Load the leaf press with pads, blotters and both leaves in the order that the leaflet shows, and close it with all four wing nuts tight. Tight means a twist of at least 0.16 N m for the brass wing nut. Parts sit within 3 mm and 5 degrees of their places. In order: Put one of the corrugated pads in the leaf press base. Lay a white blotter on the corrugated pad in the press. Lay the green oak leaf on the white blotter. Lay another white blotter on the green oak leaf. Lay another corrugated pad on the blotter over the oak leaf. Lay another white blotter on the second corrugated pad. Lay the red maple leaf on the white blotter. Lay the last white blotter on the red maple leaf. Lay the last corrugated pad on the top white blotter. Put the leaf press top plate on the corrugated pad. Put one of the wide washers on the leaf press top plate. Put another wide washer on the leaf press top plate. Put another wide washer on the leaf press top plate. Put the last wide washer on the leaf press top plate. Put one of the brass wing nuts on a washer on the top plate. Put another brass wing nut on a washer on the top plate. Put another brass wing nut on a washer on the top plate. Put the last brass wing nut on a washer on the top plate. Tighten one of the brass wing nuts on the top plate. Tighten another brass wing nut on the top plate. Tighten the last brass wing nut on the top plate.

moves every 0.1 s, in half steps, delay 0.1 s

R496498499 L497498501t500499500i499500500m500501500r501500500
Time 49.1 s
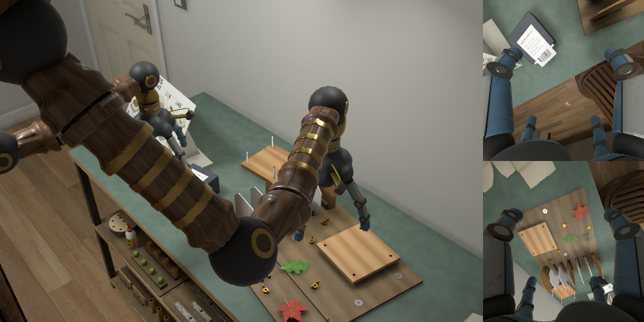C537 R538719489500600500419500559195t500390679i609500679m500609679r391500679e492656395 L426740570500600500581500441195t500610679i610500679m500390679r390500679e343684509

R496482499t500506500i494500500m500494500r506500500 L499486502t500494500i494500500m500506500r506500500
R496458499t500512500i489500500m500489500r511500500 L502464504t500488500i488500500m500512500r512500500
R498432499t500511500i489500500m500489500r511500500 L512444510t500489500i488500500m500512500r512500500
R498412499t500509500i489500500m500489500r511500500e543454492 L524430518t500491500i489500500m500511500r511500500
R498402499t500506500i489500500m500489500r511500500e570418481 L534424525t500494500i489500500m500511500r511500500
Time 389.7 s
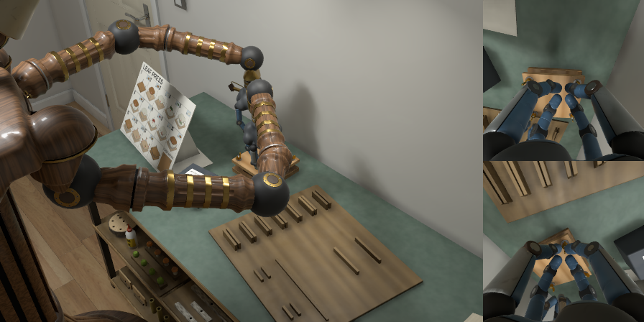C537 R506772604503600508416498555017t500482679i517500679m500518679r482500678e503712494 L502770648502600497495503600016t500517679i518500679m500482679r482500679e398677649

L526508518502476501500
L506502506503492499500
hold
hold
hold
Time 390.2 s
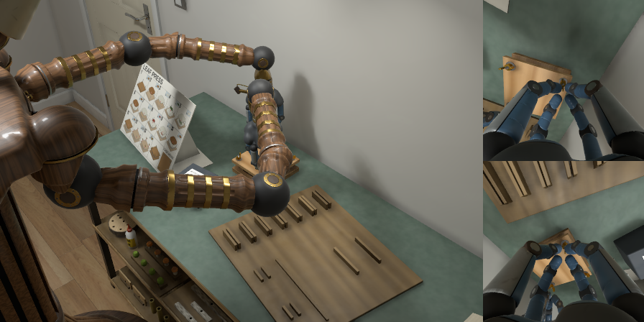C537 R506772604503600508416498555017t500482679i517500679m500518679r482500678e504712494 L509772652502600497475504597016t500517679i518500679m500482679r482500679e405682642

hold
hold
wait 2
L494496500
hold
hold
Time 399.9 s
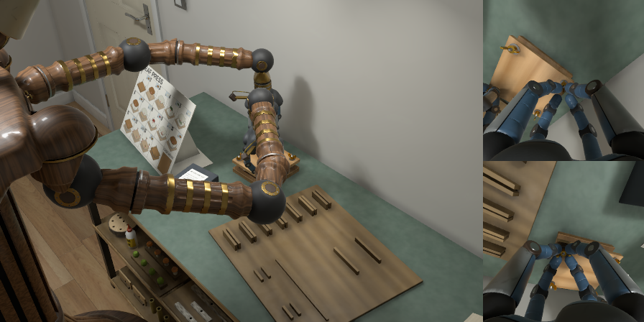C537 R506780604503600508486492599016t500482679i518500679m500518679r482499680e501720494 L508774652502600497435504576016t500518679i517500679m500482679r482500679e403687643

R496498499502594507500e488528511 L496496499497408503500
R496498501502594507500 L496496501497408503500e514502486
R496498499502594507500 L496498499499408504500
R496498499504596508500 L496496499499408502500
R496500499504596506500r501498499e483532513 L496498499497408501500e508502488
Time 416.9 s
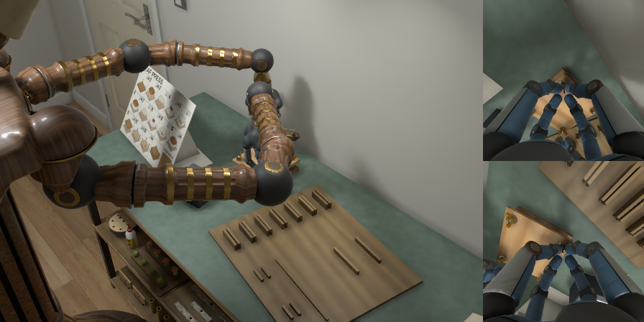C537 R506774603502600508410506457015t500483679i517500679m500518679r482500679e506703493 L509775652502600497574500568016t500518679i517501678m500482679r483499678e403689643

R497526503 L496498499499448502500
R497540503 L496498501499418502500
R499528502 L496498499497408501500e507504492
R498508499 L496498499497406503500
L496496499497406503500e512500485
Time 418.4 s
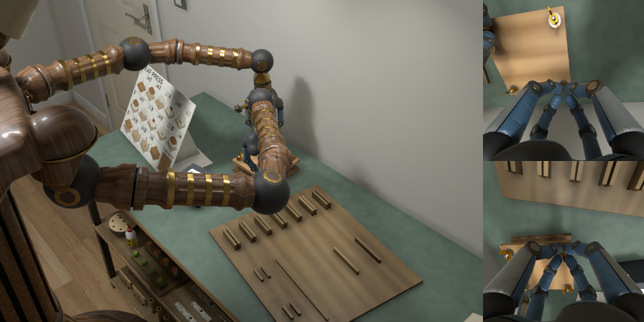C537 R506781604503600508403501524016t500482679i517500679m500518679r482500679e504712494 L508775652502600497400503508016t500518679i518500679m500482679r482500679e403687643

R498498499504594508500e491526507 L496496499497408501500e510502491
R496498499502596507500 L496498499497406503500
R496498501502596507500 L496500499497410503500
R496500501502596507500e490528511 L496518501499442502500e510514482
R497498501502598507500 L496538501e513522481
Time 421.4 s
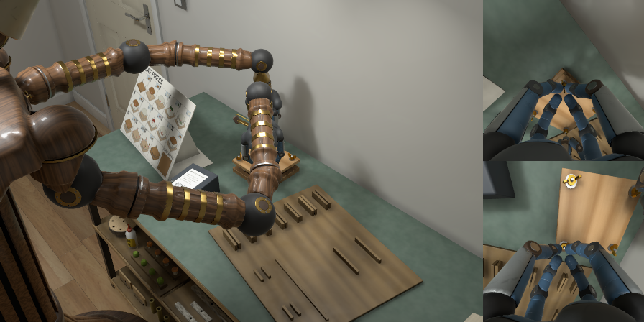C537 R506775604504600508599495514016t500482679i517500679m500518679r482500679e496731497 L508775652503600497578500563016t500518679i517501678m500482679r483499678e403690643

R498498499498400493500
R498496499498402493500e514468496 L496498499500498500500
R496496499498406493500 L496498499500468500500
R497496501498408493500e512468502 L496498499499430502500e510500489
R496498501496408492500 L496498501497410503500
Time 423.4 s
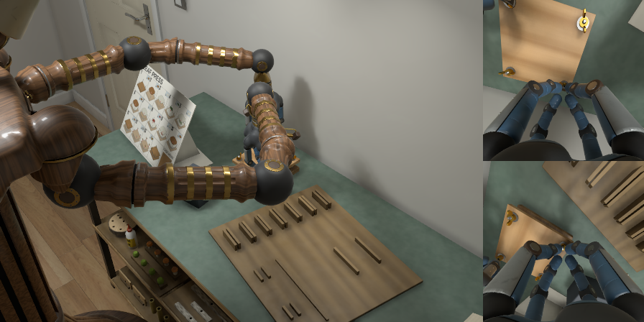C537 R506775604503600508416507446016t500482679i517500679m500518679r482500679e506702493 L509775651502600497404501471016t500518679i518500679m500482679r482500679e404687643

R499536504500514500500 L496508501499424502500
R497518501503556503500 L498528499499462502500
R496504499504586506500e494526504 L497540497500502500500
R498500499504596508500 L496524499501542498500
R498498499502598507500 L496504501501570496500
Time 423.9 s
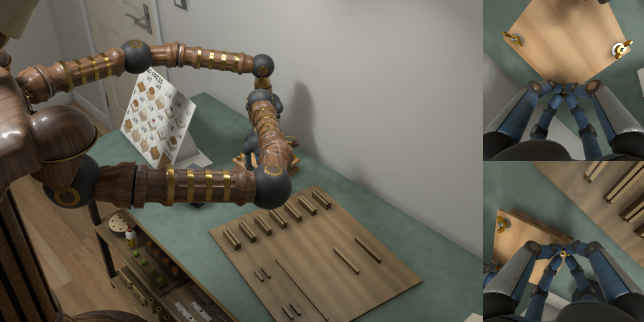C537 R506781604503600508405505469016t500482679i518499679m500518679r482501679e505707494 L509780651502600497430500429016t500518679i518500679m500482679r482500679e404689642

R496498499502596507500i500501500r501498500e493524508 L496496501501582496500e508506490
R497498501504596508500r501497500 L496498501503584497500
R498500499504596508500e493524508 L496498499503582497500
R498498499502596507500 L496498499501582498500i499501499r500498499
R498498499502596507500r501496500 L496498499503582499500r501497499e510506484
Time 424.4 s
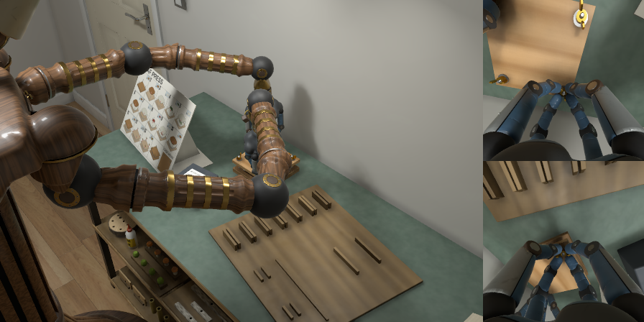C537 R506781604503600508417497556016t500482679i518500679m500518679r482502679e503714494 L509781651503600497400503494016t500518679i519500680m500482679r482502679e404691642

R498500499502596507500 L496498499503582497500r501497499
R498498499502596507500r501496499 L498496499503582497500i499501499
R498498499502596507500e488528511 L498498499501582496500i498501499
R496500499502584507500r501496499 L496498499501572498500
R496498499501548503500 L496498499501540498500r501497500
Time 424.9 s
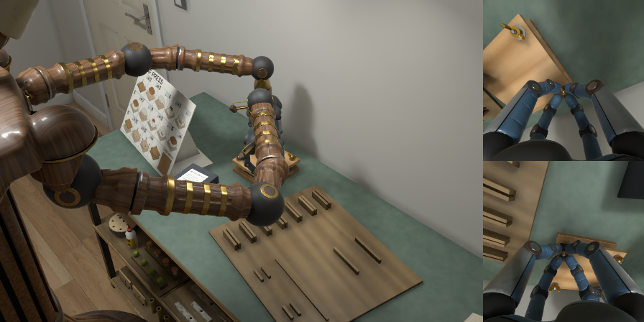C537 R506781604503600508495493600016t500482679i518500679m500518679r482501679e500722495 L509781652503600497425504566016t500518679i519500679m500482679r482500679e404692642

Rr501496500 L496498499
Li498501499
R498498499500500500500 L496498499502500501500
hold
L496498499500500500500
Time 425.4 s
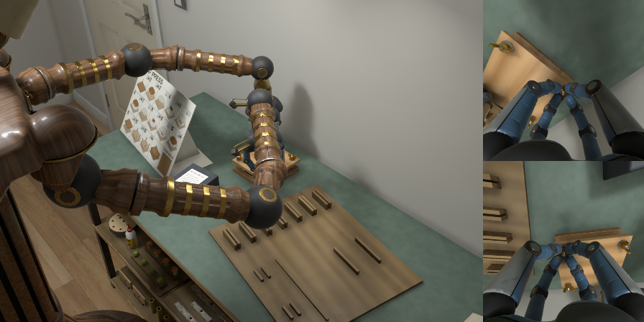C537 R506781604503600508516492598016t500482679i518500679m500518679r482500679e499724495 L509781652502600497438504578016t500518679i518500679m500482679r482499679e404692642

Lr501499499
R496498501500512500500r501499500 L496498499500512500500r501500500
R496498501501548503500t500503498i494500497m500494497r506500497e495512509 L496496499501548498500t500496498i494500497m500506497r506501497e511502487
R496498499502580505500t500508496i488500493m500488493r513500493 L496496499501580496500t500492495i488500493m500512493r513501493
R496498499504592508500t500512494i482500490m500482490r519499489e486530510 L496498499503594497500t500488493i481500489m500518489r520499488
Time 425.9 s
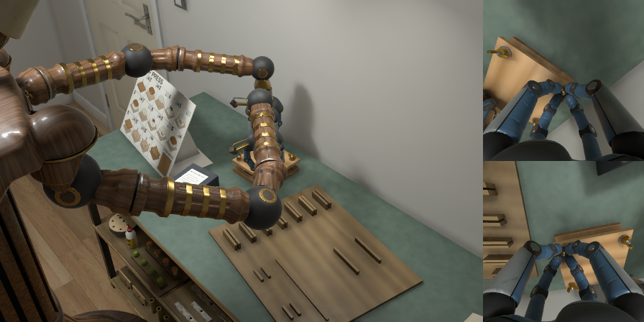C537 R506781604503600508532492594015t500483678i518500679m500517678r482501679e499725495 L509781651502600497451504587014t500517678i518500678m500483678r482501679e404692642

R496498501504594508500t500510494i482502489m500485491r519498488 L496498499503596497500t500492496i484502491m500512493r516498491
R498498499502594507500t500504497i486504492m499492495r514497491 L496498501503594497500t500499500i491504496m500503499r509496496e508508488
R498498499502590507500i487506493r513496493 L496498501501590496500t500499500i491505495m501504498r509494495
R498498499502576505500t500504498i486508492m498491495e485522512 L496498501501574498500t500497499i490506495m502506497r511493494
R498498499501554503500t500505497i484509491m497490494r515493491 L494498500503554499500t500496498i489508494m503507496r512492493
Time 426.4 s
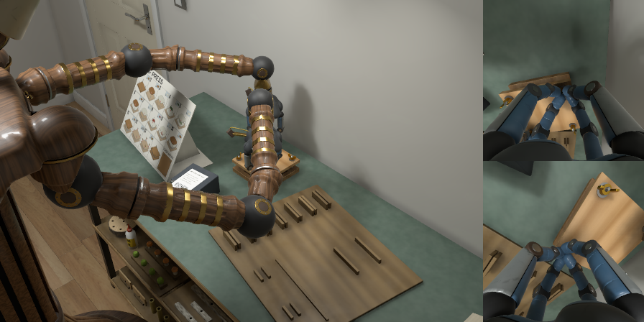C537 R506781604502600508593495537000t500489674i515491677m503509674r487507676e494734497 L509781651503600497536502593002t500512676i514492677m497490675r486508677e404692642

R500498500500528500500t500506497 L496498499503528499500t500494497i488508493m503509495r514492492
Rr514492492
Rt500505498i485510492m496491495r513492493 Lt500495497i489509494m504508496r513490493
L494500498500502500500t500496498i490509495m504507497
Rt500504498i486510493m496492495r512492493 Li491509495m504506497r512490494
Rt500503498i488510494m496494496r510492494 Lt500497498m504505497r511490494
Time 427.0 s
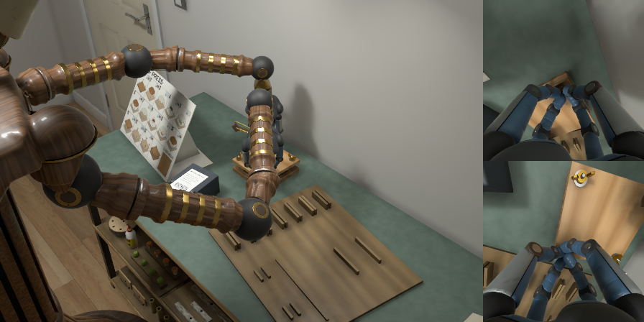C537 R506781604503600507599496513000t500489675i515490677m504509675r488508676e493736498 L509781651503600497557501582002t500512676i513491676m496490675r485510677e404693642

Rt500502499i489510495m496495497r509492495 L496500499i493509496m504504498r510490495
Lt500497498
Ri490511495m496496498r508492495 Lt500497499
Rt500502499r508492496 Li492509496
R499500502500488500500i491511495m496497498r507492496 L496500501500490500500r511490495
R499500502499454496500t500501500i491511496 L496500501499454502500i493509496r510490495e507502487
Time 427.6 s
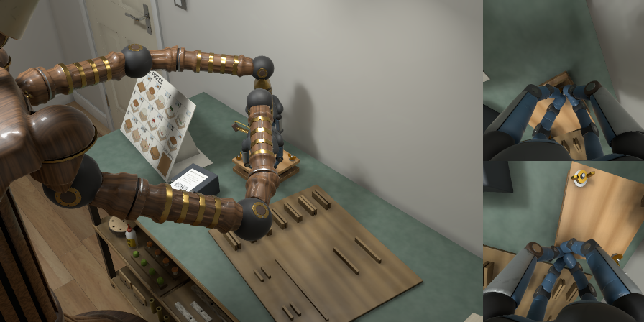C537 R506781604503600508599496514000t500489675i515490677m504509675r487508677e493736498 L509781651503600497556501583003t500513676i513491676m496490675r485510677e404693642

R499500502498422493500i494504498m498498499r505496498 L496500499499422502500i493507496m504504498r510493495
R500500500496406492500t500498501i499503500m499502501r499498500e520462497 L496500499497408503500t500501500i497507498m503500500r506493497
R498500499498416493500t500496502i502502501m499505503r497499501 L496500501497418503500t500505502i502504501m502495503r499496500
R498498499499452496500t500495502i502504500m499506503r496498501 L496498501499454502500t500507503i505504502m502492504r495496502
Rm499505502 L496498501500484500500t500506503m501492504r495496502e508498490
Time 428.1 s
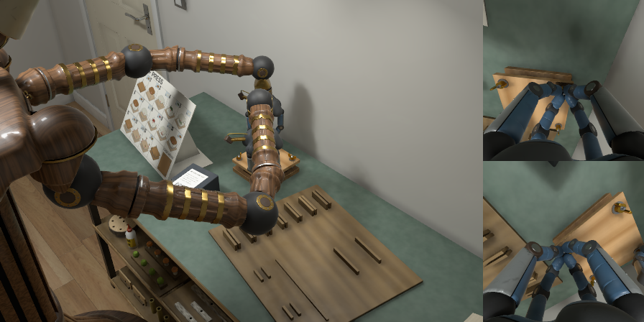C537 R506781604503600508568492573006t500486677i517494679m502512676r485504678e497729496 L509781651502600497492503600006t500514677i514498677m499488676r485504678e404693642

R498498499 Lm501493503r496496501
R498496499 L496494499t500501500m500497501
Lm500499500r500499500
Lm500501500
R496496499 L496496499r501500500
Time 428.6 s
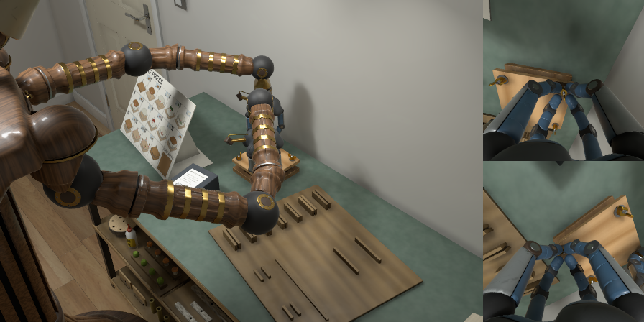C537 R506781604503600508566492574012t500484678i517496678m501516677r483503678e497729496 L509781652503600497489503599017t500518679i518500679m500481679r481500679e404691642

hold
R498496499 L496496499
R497494501 L496492501
R496486501 L496486501
R496478499 L494478500
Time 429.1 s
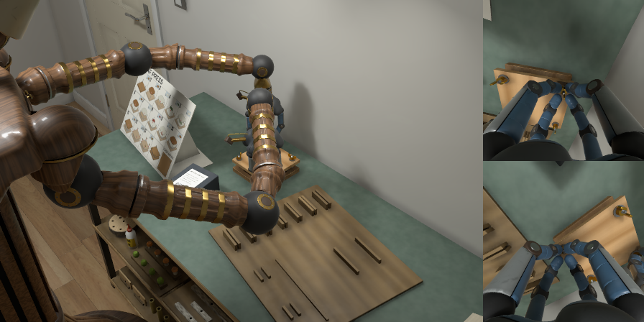C537 R506780604503600508566492574012t500484678i517496678m501516677r483503678e497729496 L509780652503600497489503599017t500519679i518500679m500482679r481500679e404691642

R497468497 L494468500
R497464497t500499501i501502501m499502501r499498501 L496464501
R496476499i501503501 L498476499
Rt500499501m499502501
Rt500499500 L496498499
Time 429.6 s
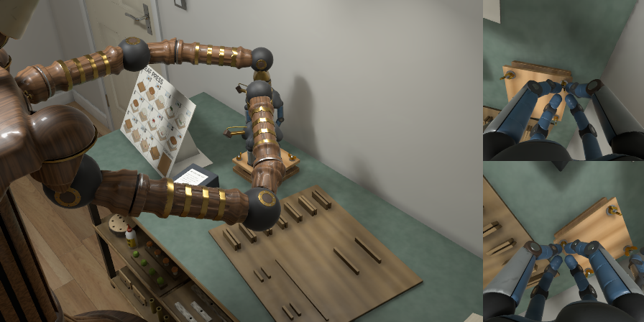C537 R506773604503600508566492574015t500483679i518499679m500517678r482501679e498726496 L508773652503600497489503599017t500519679i518500679m500482679r482500679e403688644

Rt500499500i500501500r500499500
R498498499
R498494493t500496501i504500500m500505501r496499500 L491494501t500504500i505500500m500496500r496500500
R502480477t500491501i509500500m500510501r490500500e509484486 L476480507t500510500i510500500m500490500r490500500
R505462462t500486500i514500500m500514500r486500500e522458467 L459462515t500513500i514500500m500486500r486500500
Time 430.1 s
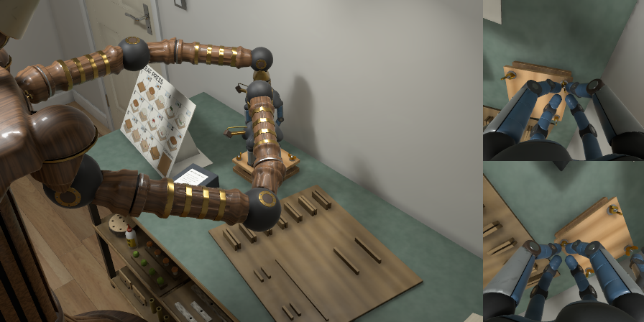C537 R506773602503600508566492574020t500480679i520500679m500520679r480500679e498726496 L508773652502600497489503599020t500521678i520500678m500480679r480500679e402687644

R507448445e525450454 L443446522
R510440436m500507500e526438445 L434438524e448462552
R511436432e523436440 L432436525e447460549
R512436430e519426439 L431438527e446464540
R512438430e515432440 L431438527e448468539
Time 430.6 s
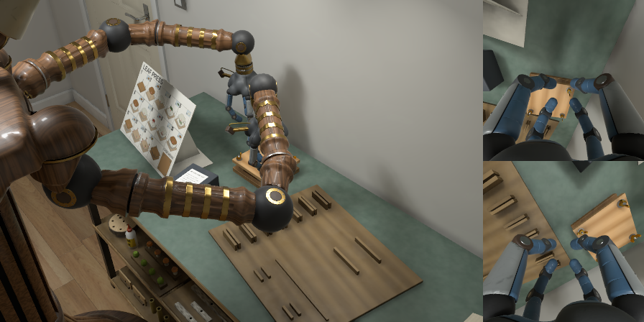C537 R509758587504600509566491574045t500467679i533500679m500532679r468500679e505712480 L492758658503600498489502599045t500532679i532500679m500468679r468500679e387677658

R513440434e508452448 L436440524e453470532
R508454448e503468463 L448452520e463478521
R504468465e502470475 L466466513
R502484484e503476492 L483484507
R499494496497500501500e502490505 L493496502
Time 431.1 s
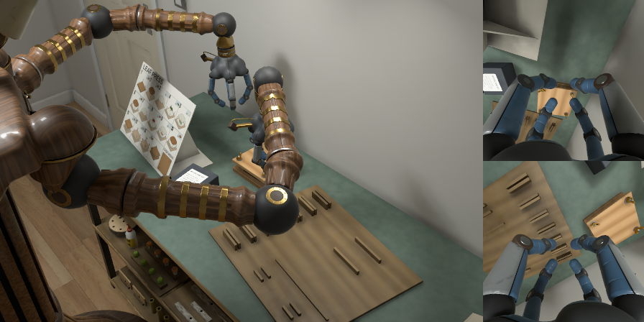C537 R512746573504600509566491574046t500467679i533500679m500532679r468500679e507699465 L479746663503600497489503599045t500532679i533500679m500468679r467500679e372668667

hold
hold
hold
hold
R498498499
